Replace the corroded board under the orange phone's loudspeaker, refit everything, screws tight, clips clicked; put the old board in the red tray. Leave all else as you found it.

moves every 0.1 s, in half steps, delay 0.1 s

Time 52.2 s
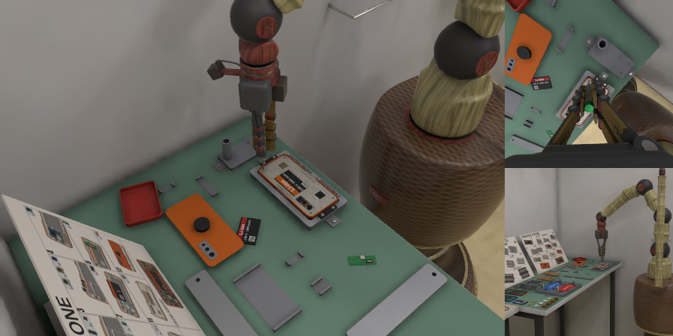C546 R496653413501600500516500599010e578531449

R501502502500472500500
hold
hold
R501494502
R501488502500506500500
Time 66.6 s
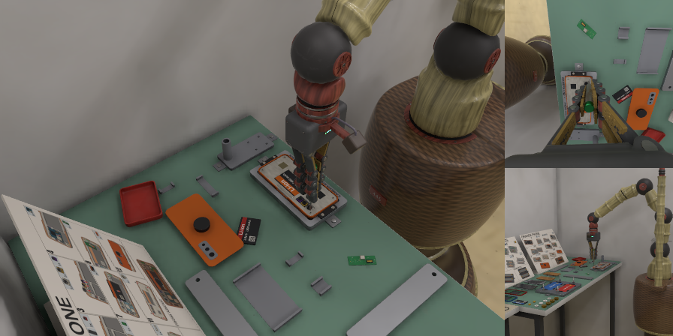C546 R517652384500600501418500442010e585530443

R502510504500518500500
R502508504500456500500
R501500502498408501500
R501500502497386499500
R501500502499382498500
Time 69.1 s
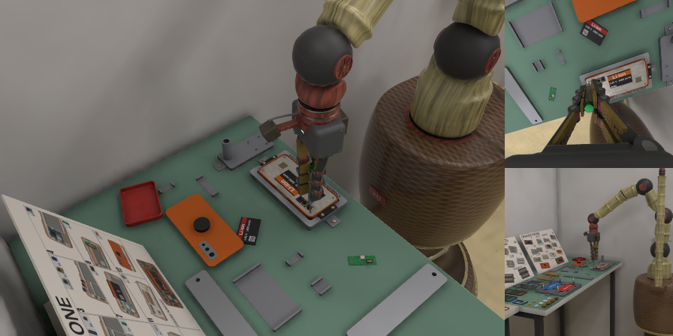C546 R518654384500600500459500591010e585531443

hold
hold
R500494504
R499488503502508499500
R500486500502548499500
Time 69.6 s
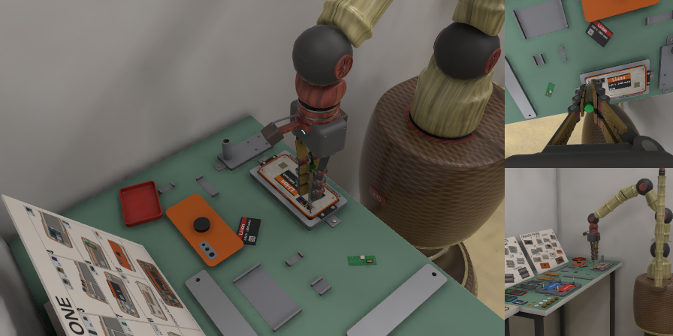C546 R518653384500600500455500590010e585531443

R500490500500592500500
R501496502500614500500
R499496503500616500500
R498498501501616502500
R498496501501616502500
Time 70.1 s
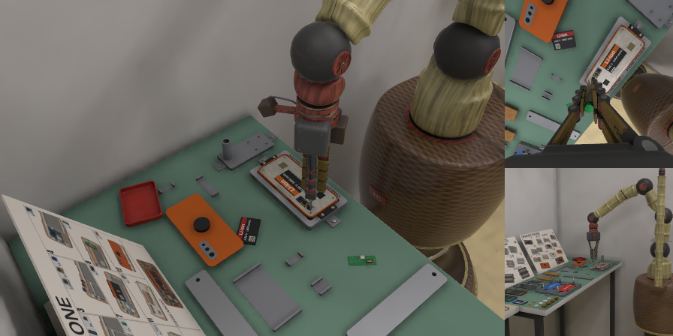C546 R518652384501600500541500591010e585530443

R501496502502616499500
R499496503502616499500
R499498503501616502500
R499498503501616502500
R500496504500618500500
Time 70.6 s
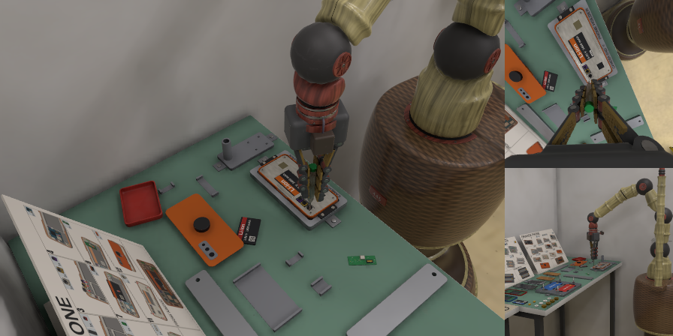C546 R517652383500600500600500507010e585530443

R500496504500618500500
R500496504500616500500
R500496504502616499500
R500496504502616499500
R500498504501616502500
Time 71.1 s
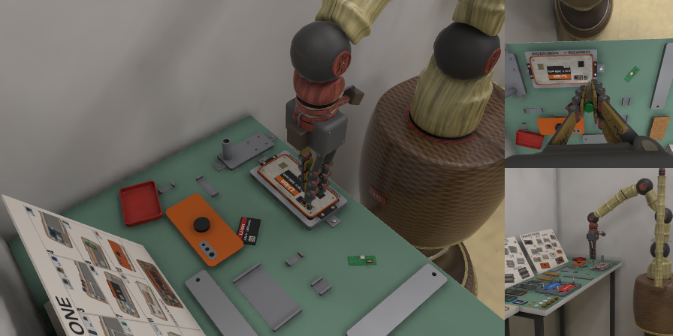C546 R517652384500600500553500415010e585530443

R502498504501616502500
R502496504500618500500
R502496504500618500500
R502496504500616500500
R502496504501616502500
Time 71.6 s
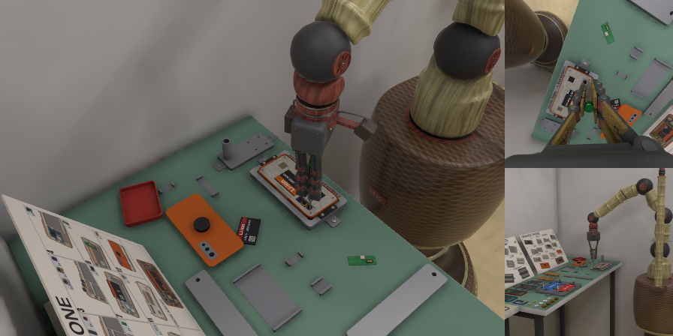C546 R517652384500600500450500414010e585530443

R502498504501608502500
R504504503500568500500
R504510503500518500500
R502508504500456500500
R499502503499408498500
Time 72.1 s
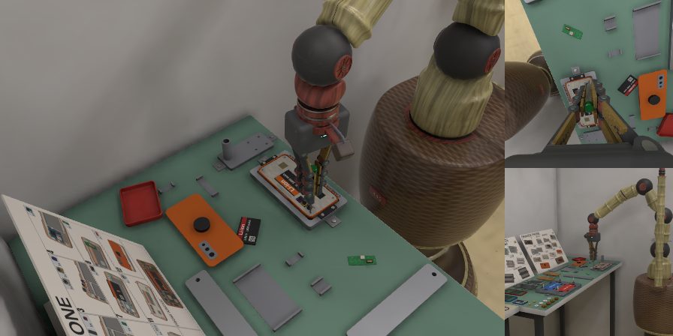C546 R517654384500600501411500454010e585531443

R499500503499388498500
R499500503499384498500
R502500504498382501500
R502500504498380501500
R502500504500380500500
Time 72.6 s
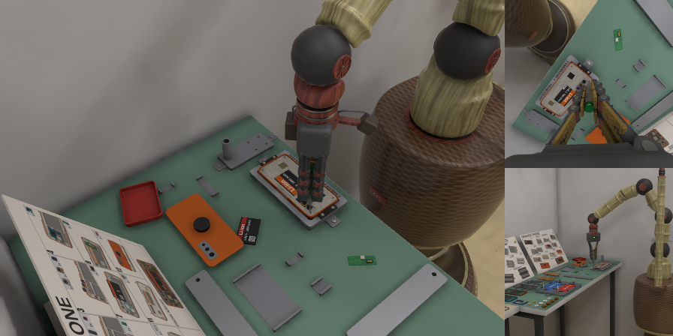C546 R517654384500600499493499400010e585531443

R501500502502382499500
R501500502500382500500
R501500502499382498500
R501500502499382498500
R501500502500382500500
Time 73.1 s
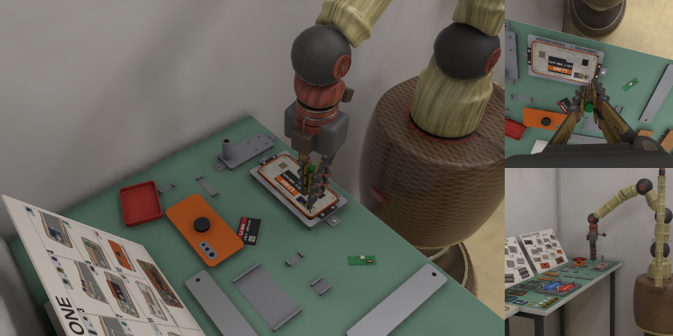C546 R517654384500600499585499448010e585531443

R504500503500382500500
R504500503500382500500
R503500505500382500500
R503500505499382498500
R503500505499382498500
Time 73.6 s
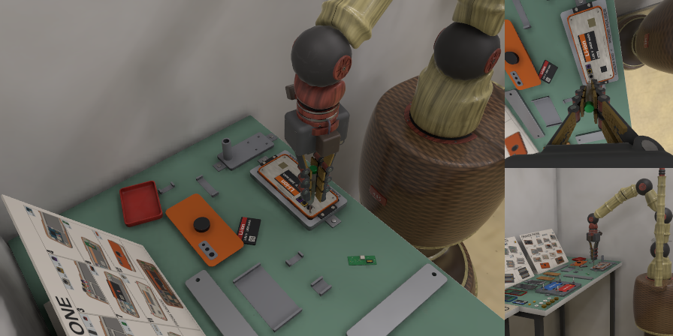C546 R517654383500600500586500551010e585531443

R503500505500382500500
R503500505498382501500
R503500505500382500500
R503500505500382500500
R502500504499390498500
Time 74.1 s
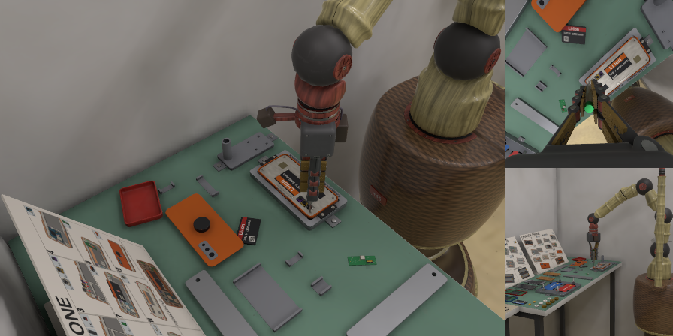C546 R518654384500600500495500600010e585531443

R502500504499430498500
hold
R502500504500496500500
hold
hold
R502494504
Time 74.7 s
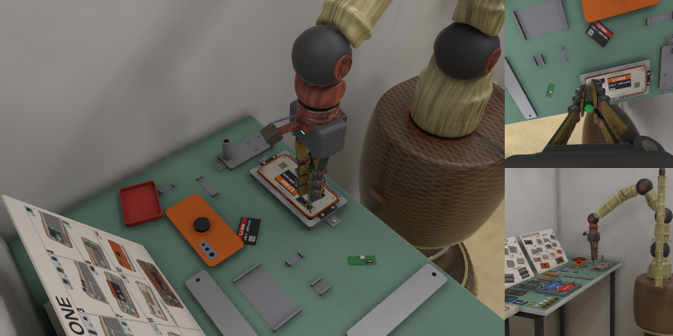C546 R518654384500600500455500589010e585531443

R502488504500508500500
R501486502500548500500
R500490500500592500500
R498496501502612499500
R498498501503616501500
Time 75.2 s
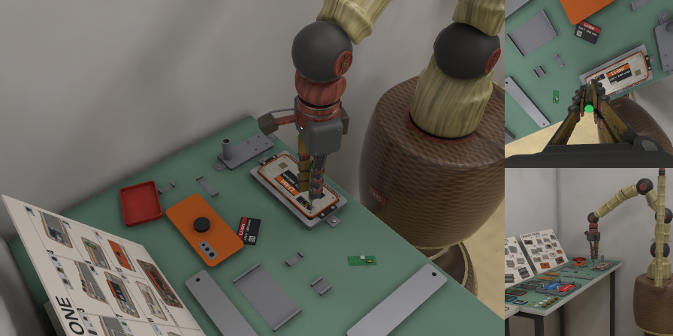C546 R518652384501600500488500599010e586530443

R498496501501616502500
R501496502501616502500
R501496502500616500500
R499498503500616500500
R497496504500618500500
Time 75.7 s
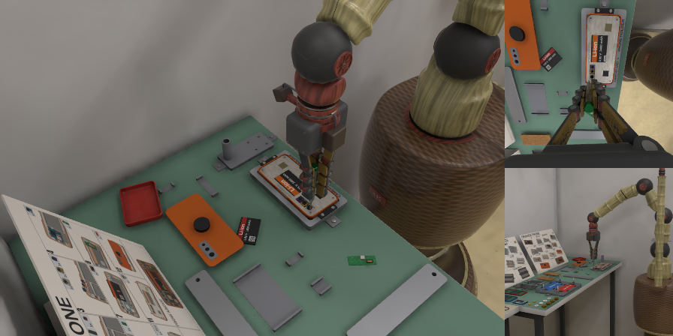C546 R518652383501600500582500557010e585530443

R500496504502618499500
R500496504503616501500
R499498503503616501500
R499498503500616500500
R500496504500616500500
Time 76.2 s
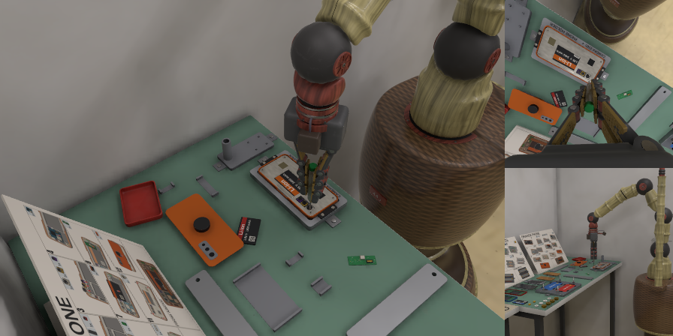C546 R517652384500600500589500454010e585530443

R500496504501616502500
R502496504501616502500
R502496504500618500500
R502496504500618500500
R502498504500616500500
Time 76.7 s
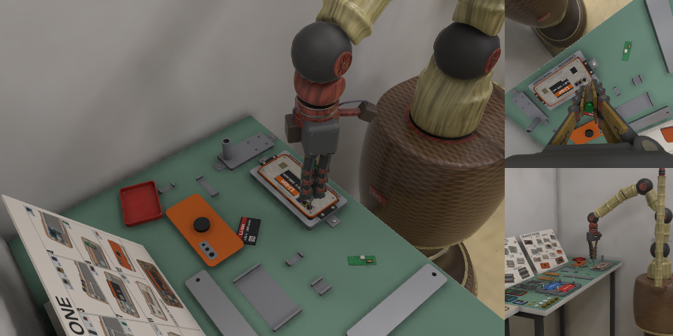C546 R517652384500600500501500400010e585530443

R502498504501616502500
R502496504501616502500
R502498504500608500500
R503504505500568500500
R503510505500518500500
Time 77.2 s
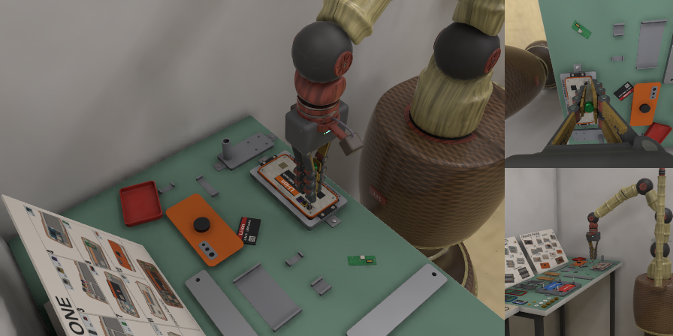C546 R517652384500600500414500450010e586530443

R502506504500456500500
R501500502500410500500
R501500502499388498500
R501500502499382498500
R499500503499382498500
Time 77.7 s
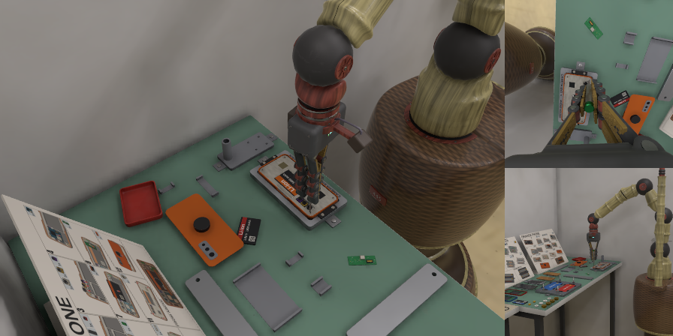C546 R517654384500600500443500418010e585531443

R501500502499382498500
R501500502499382498500
R501500502500382500500
R502500504500382500500
R502500504500382500500
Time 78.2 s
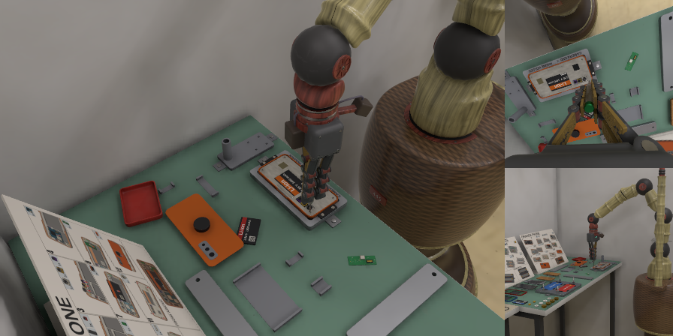C546 R517654384500600500546500411010e585531443

R502500504499382498500
R503500501499382498500
R503500501500382500500
R504500503500382500500
R504500503499382498500
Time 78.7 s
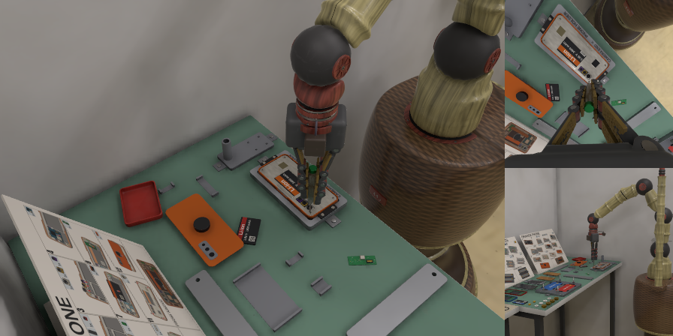C546 R517654383500600500600500499010e585531443

R503500505499384498500
R503500505499384498500
R503500505498382501500
R503500505498382501500
R503500505500382500500
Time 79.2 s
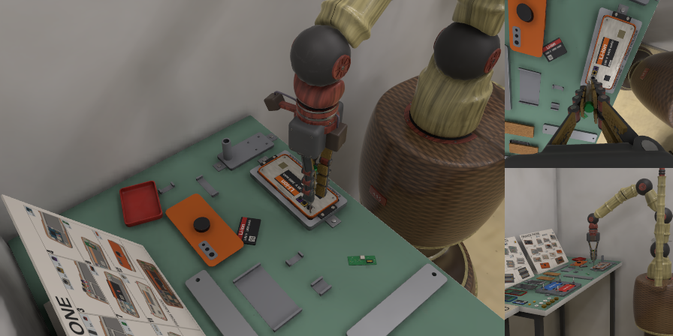C546 R518654384501600499548500588010e585531443

R503500505500382500500
R502500504500390500500
R502500504500432500500
R502500504500474500500
hold
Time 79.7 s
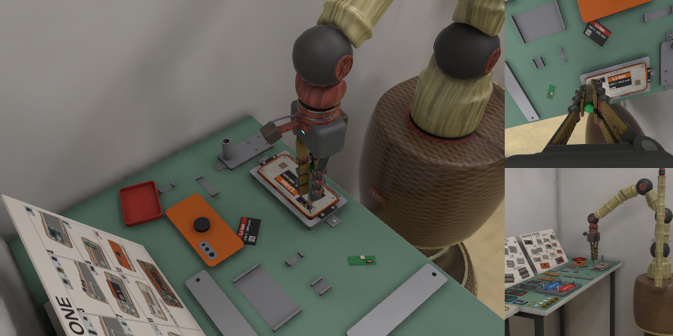C546 R518653384500600500457500590010e585531443

hold
R502494504
R499488503502508499500
R498486501502548499500
R501492502500592500500
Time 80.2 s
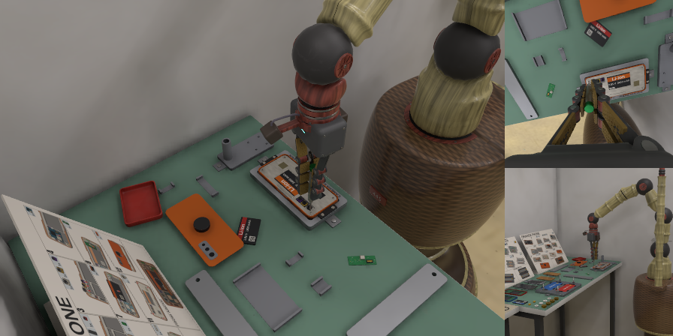C546 R518652384501600501461500592010e585530443

R501496502500614500500
R500496500500616500500
R498496501501616502500
R498496501501616502500
R499496503501616502500
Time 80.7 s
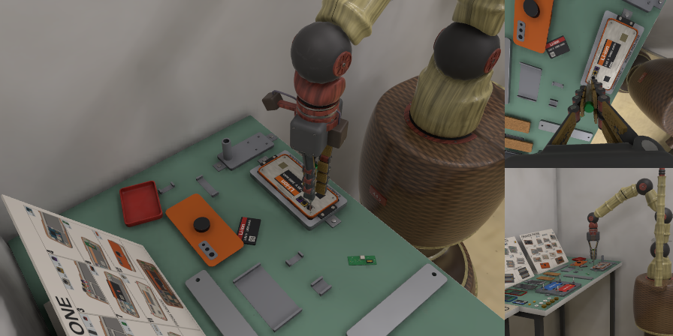C546 R517652383500600500560500580010e585530443

R499496503502616499500
R499498503502616499500
R499498503500616500500
R500496504501618502500
R500496504501618502500
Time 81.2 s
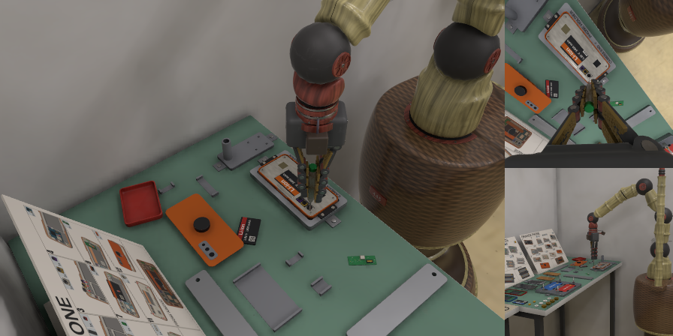C546 R517652383500600500599500485010e585530443

R500496504500616500500
R500498504500616500500
R500496504500616500500
R502496504500616500500
R502496504500616500500
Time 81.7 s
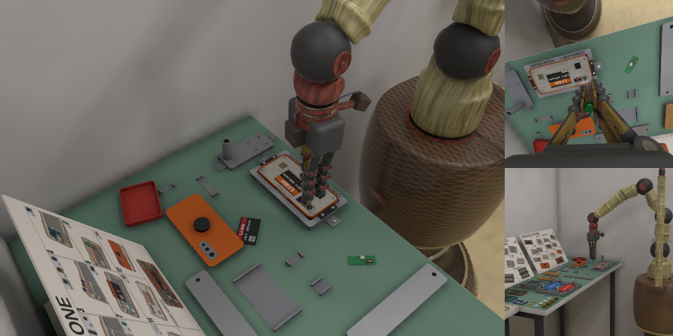C546 R517652384500600500534500406010e585530443

R502498504502618499500
R502498504502618499500
R502496504501616502500
R502496504501616502500
R502498504501608502500
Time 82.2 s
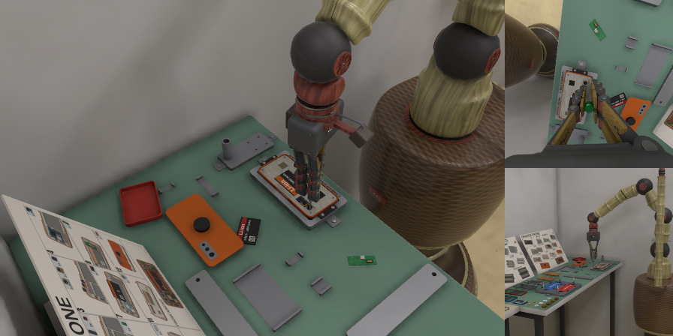C546 R517652384500600500432500426010e585530443

R502504504500568500500
R502510504500518500500
R502508504500456500500
R501500502500408500500
R501500502499388498500
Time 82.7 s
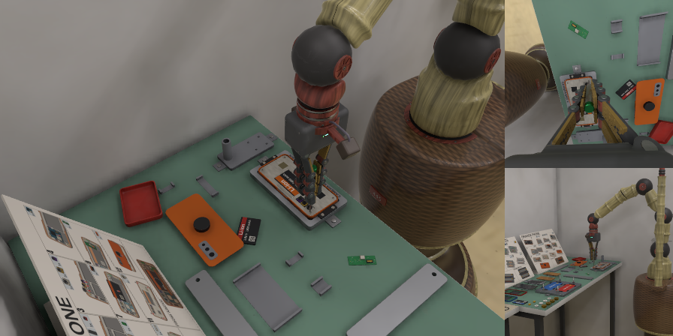C546 R517654384500600501420500440010e585531443

R500500504499382498500
R500500504499382498500
R502500504499382498500
R501500502500382500500
R501500502500382500500
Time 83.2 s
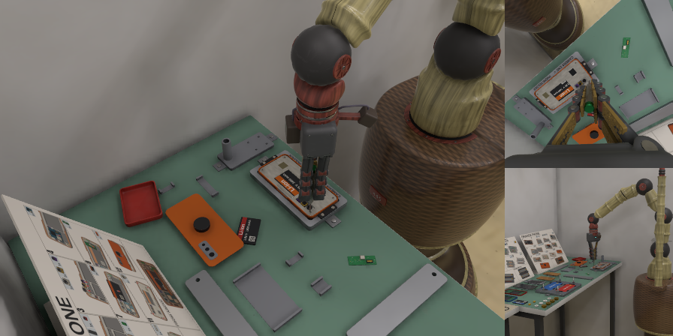C546 R517654384500600500515500401010e585531443

R501500502499380498500
R501500502499380498500
R504500503500382500500
R504500503500382500500
R504500503500382500500
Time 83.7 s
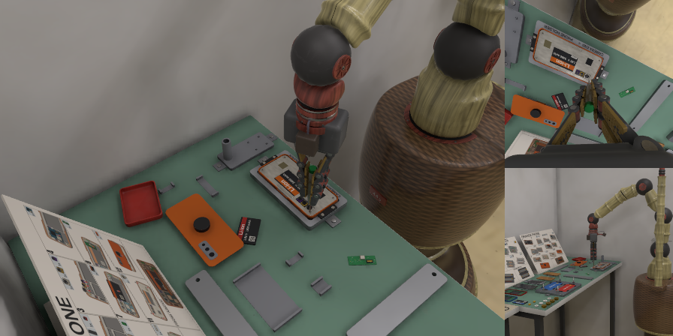C546 R517653383500600500594500467010e585531443

R502500504499382498500
R502500504499382498500
R503500505500382500500
R505500504500382500500
R503500505500380500500
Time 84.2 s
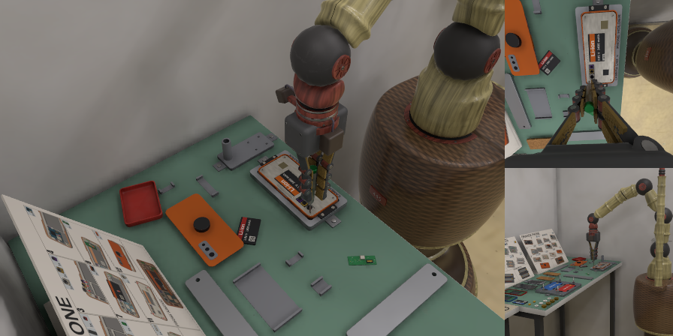C546 R518653383501600499574500568010e585531443

R503500505499380498500
R503500505499382498500
R503500505498382501500
R503500505498390501500
R503500505500430500500
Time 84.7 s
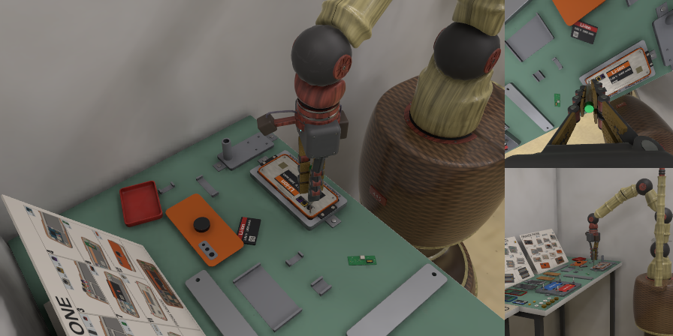C546 R518653384500600500475501597010e585531443

hold
R502500504502494499500
R500500504
hold
R500498504
R500492504
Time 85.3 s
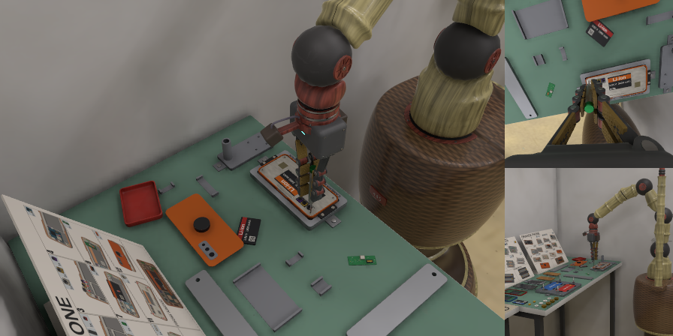C546 R518654384501600500455500589010e585531443

R500486504500508500500
R501486502500548500500
R500492500501590502500
R500498500501612502500
R498498501500616500500
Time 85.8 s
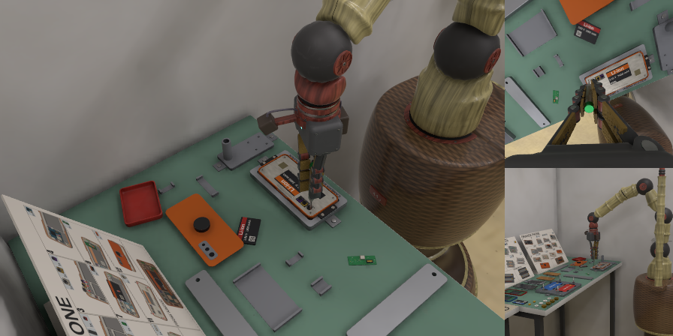C546 R518652384501600500488500599010e586530443

R499496503500616500500
R499496503500616500500
R499496503503616501500
R499498503503616501500
R498498501500618500500
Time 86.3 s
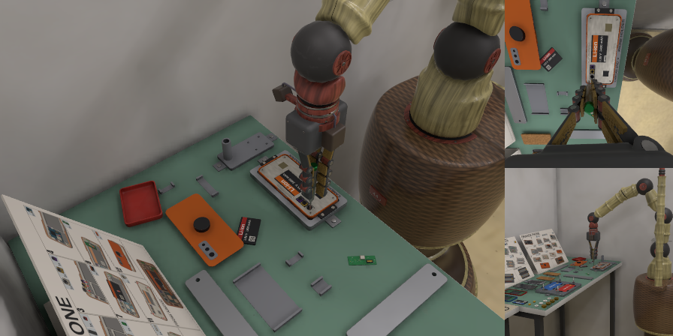C546 R517652384501600500582500557010e585530443

R499496503500618500500
R500496504500616500500
R500496504501616502500
R500496504503616501500
R502496504502616499500
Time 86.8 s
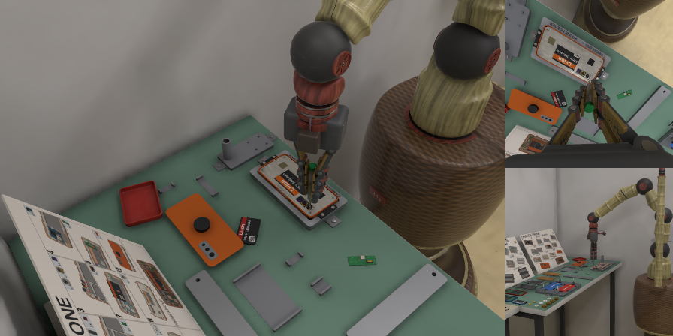C546 R517652384500600500589500454010e586530443

R501498502500616500500
R500498504501618502500
R500496504501618502500
R502496504500616500500
R502496504500616500500
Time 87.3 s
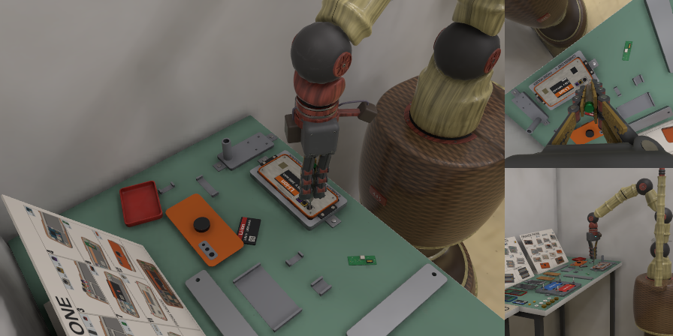C546 R517652384500600501501501400010e585530443

R502496504500616500500
R502496504501616502500
R502498504501608502500
R504504503500568500500
R504510503500518500500
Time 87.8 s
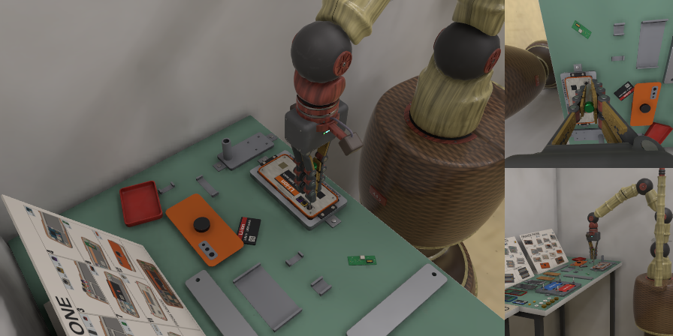C546 R517652384500600501414500450010e586530443

R502508504500462500500
R499502503498418501500
R499500503497398499500
R499500503499394498500
R499500503500392500500
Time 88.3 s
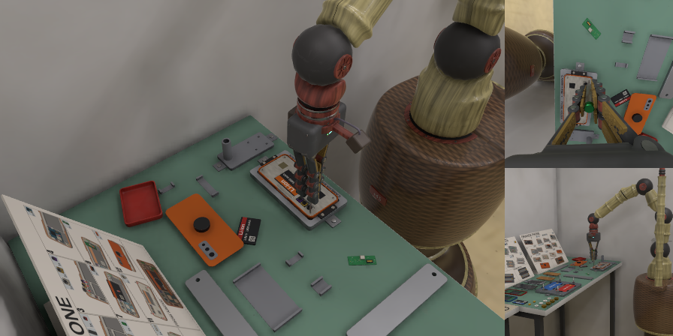C546 R517653384500600500439500421010e585531443

R502500504500392500500
R502500504500392500500
R502500504500392500500
R501500502500392500500
R501500502499394498500
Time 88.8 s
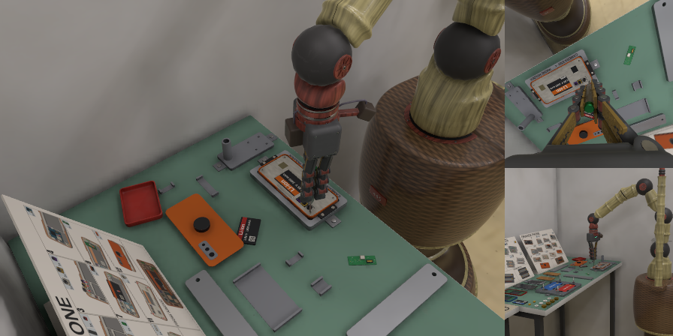C546 R517653384500600500532500405010e585531443

R501500502499394498500
R502500504500400500500
R502500504500436500500
R502496504500474500500
R499486503
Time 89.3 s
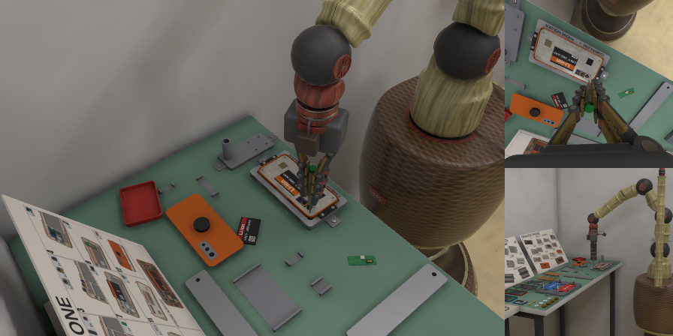C546 R517653383500600499592500461010e585531443

R499474503
R502478504
R502490504
hold
hold
